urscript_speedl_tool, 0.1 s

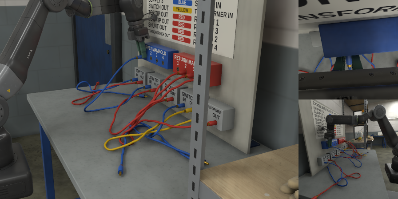R -25 286 1480, 21 98 6, 44 -4 -90, 13. Base. Camera 498, 0 31 95, 100 -1 0

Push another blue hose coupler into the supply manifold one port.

speedl(in_tool([0.000, 0.013, -0.001, 0.00, 0.00, 0.00]), a=5)
rq_move(254)
set_base([0.000, 0.000, 0.00])
